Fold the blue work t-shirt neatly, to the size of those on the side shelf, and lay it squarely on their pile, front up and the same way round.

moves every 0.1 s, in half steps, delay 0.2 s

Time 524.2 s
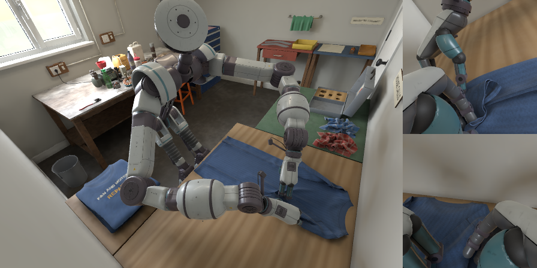C540 R574698347532585543581500441020t521538653i530578654m506578654e423670359 L579699372499600494525506597008t523452650i530425653m506422653e607620509

L501504502t500498500i500503500
Rm500502501 L503504503m500502500
Rt500504499i500498499m500499500 Lt500498500i500503500m500503500
Rt501507499i500496499m500498500 L501506502t500497499
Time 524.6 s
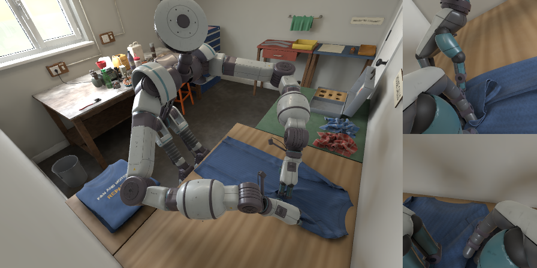C540 R574698347532585543581500441020t521538653i530578654m506578654e423670359 L579699373499600497525503597003t523450649i530427652m506424653e606620508

Rt501508498i500495499m500498499 Li500504499m500503499
Lm500503499
Rt499494501i500504501m500502501 Lt500497500
Rm500503502
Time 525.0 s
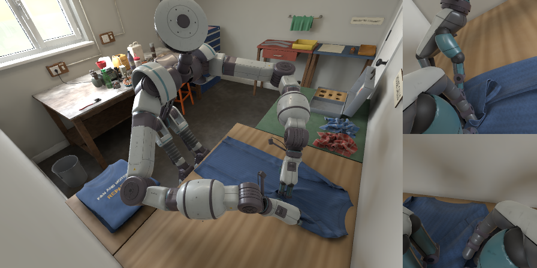C540 R574698347532585543581500441012t522544652i530574653m506576654e423670359 L579699373499600497525503597001t523448650i530428653m506426653e607620509

Rm500503502 Li500504499
Rm499504502 Lt500497499i500505499m500502500
hold
R501500498m499505502 L502502501t500496499m500502500
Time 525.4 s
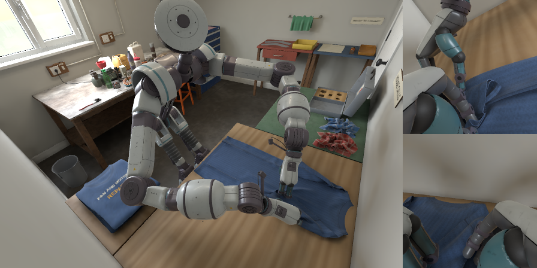C540 R574698347532585543581500441018t521539653i530578654m506577654e423670359 L579699373499600497525503597000t522448650i530428653m506428653e607620509

R499488496 L503492503i500506499m500502500
R496472493t500498501i500502501m500507502e497482489 L505480505e503482505
R491450489495500503500i500502500 L508468508501506498500t500495499i500506498m500502500e504478507
R482436484490500507500t500497500i500502500m500501499 L512460510502512499500t500494498i500506498m500502500e504484509
R472434482484500512500t500497500i500503500 L518464509504518499500e501494502
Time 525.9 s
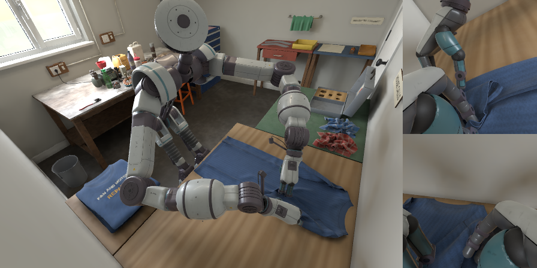C540 R574696346531585543581500441023t521537653i530579655m505582656e423669358 L580697374499600497525503597000t522448651i530429654m506430653e607619510

R468440483479500515500t500499500i500501500m500498499 L521474508504522499500t500494498i499507498m500502500e500498500
R469454483482500514500t500498500i500502500m500501500 L519484505502518499500
R479470488487500511500 L513490504502512501500t501493498
R487486494 L508496502502506501500i500508498
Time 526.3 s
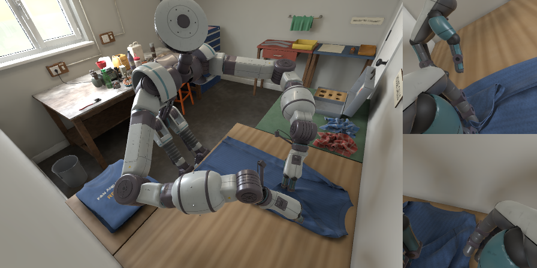C540 R568683342525591533580500440028t521534653i530582655m505583655e421660354 L583690376500600499536501593000t522448651i530429654m506432653e607616510

R496494499497500503500
Lt501492497i500508497m500501499
Li500508497
Lm500501500
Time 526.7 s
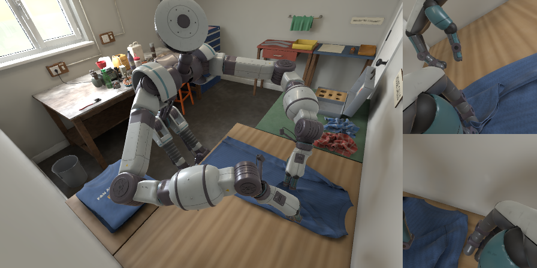C540 R565679341520594528580500440030t521533653i530583655m505584655e420657352 L585689376500600500541500591000t522448651i530430654m506433653e607617510

L504498501500502500500
L510494501500506500500
L516490500500510500500
L523488500500512500500
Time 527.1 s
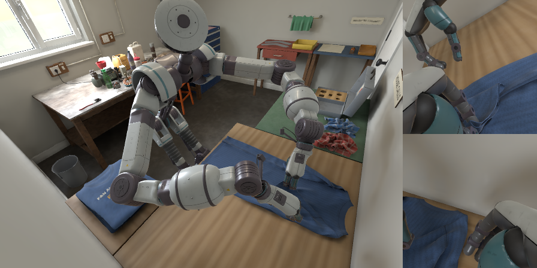C540 R565679341520594527580500440030t521533653i530583655m505584655e421657352 L586689376500600500542500591000t522448651i530430654m506434653e607617510

L531484502500516500500
L538482505500522500500
L542484506500526500500
L545492504500526500500
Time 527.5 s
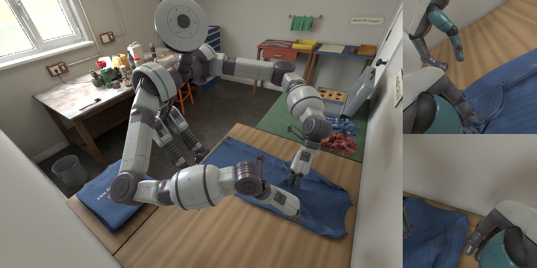C540 R565679341520594527580500440030t521533653i530583655m505584655e421657352 L591685377500600500551500586000t522448651i530429654m506434653e607618510

L545500502502524501500
L543510504502524499500e488508468
L543522504501526498500e487510465
L545532504501526498500e484516462
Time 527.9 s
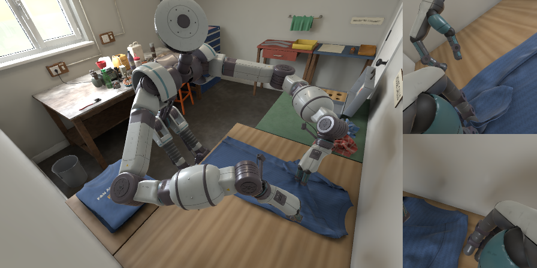C540 R565679341520594527580500440030t521533653i530583655m505584655e421657352 L600684378499600500566501575000t522448651i530429654m506434653e605622506

L541540503500524500500e482522460
R501500498 L537536502501520498500
L528532504502516499500
L520522503502512499500
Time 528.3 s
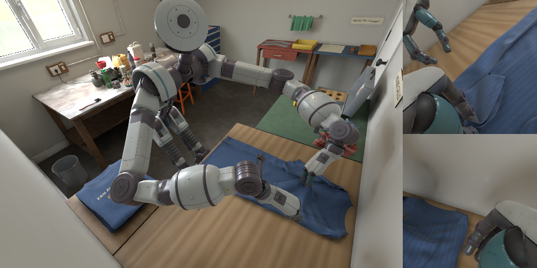C540 R565679341520594527580500440030t521533653i530583655m505584655e421657352 L608691378499600499579501562000t522448651i530429654m506434653e602625499

L512516501501508498500
L506508500
hold
hold
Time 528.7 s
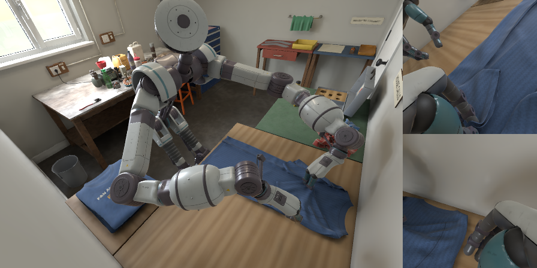C540 R565679340520594527580500440030t521533653i530583655m505584655e421657352 L612695379500600500583500555000t522448651i530429654m506434653e599628493

hold
L502500501
L506506500
L511512497
L511514497
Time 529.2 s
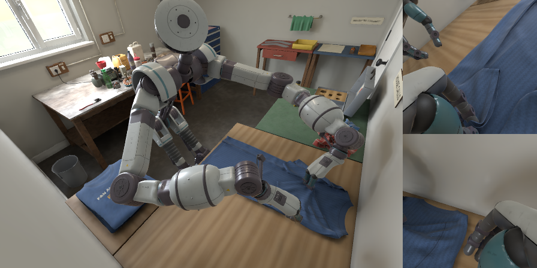C540 R565679341520594527580500440030t521533653i530583655m505584655e421657352 L613695379500600500583500555000t522448651i530429654m506434653e599628493

L511512497
L510508501t500496499i499505498m500499500
L509502505t499503501i499502500m500496501
L512500508t499511502i500495500m500491501
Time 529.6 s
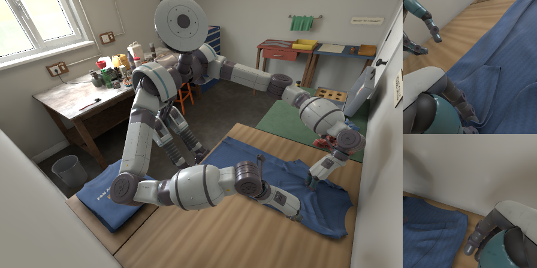C540 R565679340520594527580500440030t521533653i530583655m505584655e421657352 L615698378500600500583500555000t522448651i530429654m506434653e598629491

L512500510t499508502i500498500m500495501
L514500510t500509501i500495500m500495501
L518496511t500503500i500498500m500499500
L523490515t500505500i500496500m500495500
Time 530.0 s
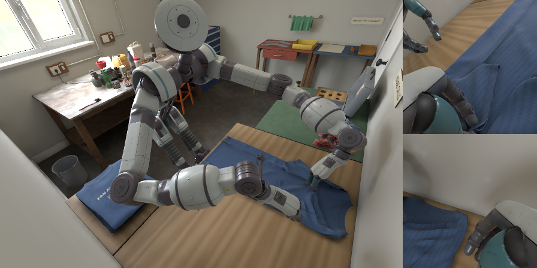C540 R565679341520594527580500440030t521533653i530583655m505584655e421657352 L617698380500600500583500556010t521457653i530426654m506426654e598629491

L524486517t500507500i500494500m500493500
L517490513t500509500i500492500m500491500
Lt500506500
hold
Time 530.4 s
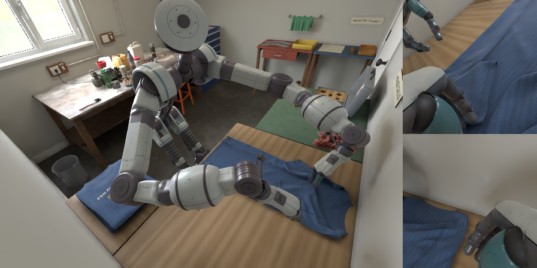C540 R565679340520594527580500440030t521533653i530583655m505584655e421657352 L622696383500600500583500556023t521464653i530421654m506420654e599628493

hold
hold
hold
L501490504t500501500i500499500e505488504
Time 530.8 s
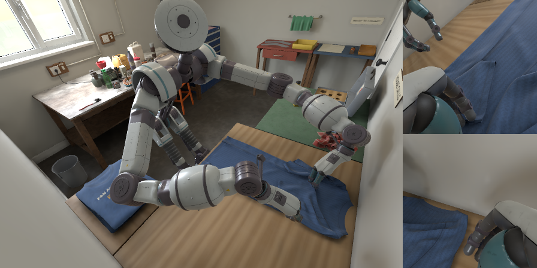C540 R565679340520594527580500440030t521533653i530583655m505584655e421657352 L622696383500600500583500555031t521468653i530416654m506416654e599628493

L501478511t500502500i500498500m500499500
L503464519m500498500
L503458528t500502500
L505450543t500503500i500498500m500498500
L502452559499498502500e529478573
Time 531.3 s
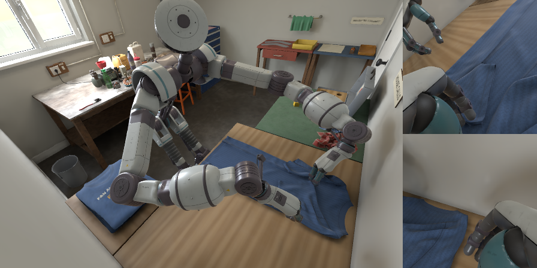C540 R565679340520594527580500440030t521533653i530583655m505584655e421657352 L622692385501600500583500555034t521469653i530415654m506415654e601625496

L502464575501492502500i500498500m500498500e531480596
L497480584501488502500t501502500i500498500e530486608
L491500585499486502500m500498500
L486512579499486502500t500502500i500498500
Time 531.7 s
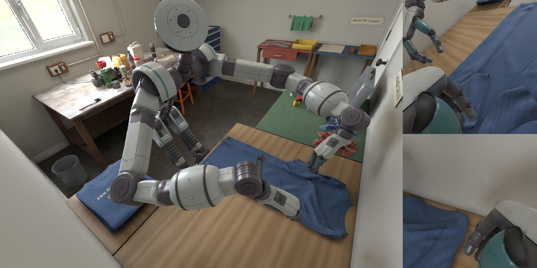C540 R565679340520594527580500440030t521533653i530583655m505584655e421656352 L623682396501600500582499557039t521472653i530413654m506413654e607621511

L484524566501486502500
L482528551501488502500m500499500
L484526535499492502500t500501500
L489520524499494502500
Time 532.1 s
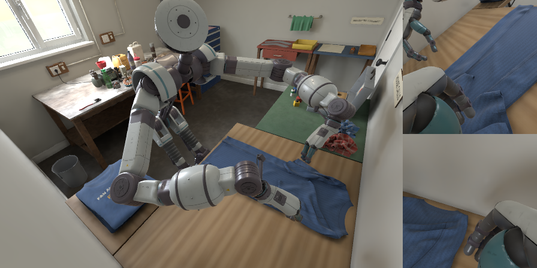C540 R565679341520594527580500440030t521533653i530583655m505584655e421657352 L621684412501600500576499566042t521473653i530410654m506411654e611622532

L494512513
hold
hold
hold
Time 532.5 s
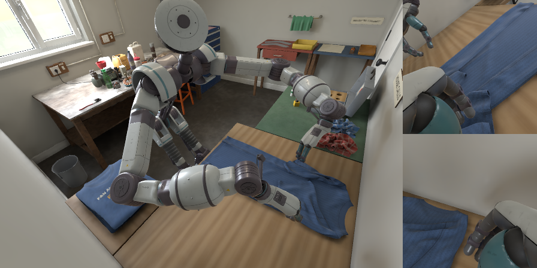C540 R565679341520594527580500440030t521533653i530583655m505584655e421657352 L619689418500600500572500569044t521474653i530410654m506410654e611624540

L506518508495504505500t500498500e498512506
L513538514489508509500t500495500i500503500m500501500e495528511
L511548513491506510500t500500501i500499500m500499500
L505540504t500496500i500503500m500502500
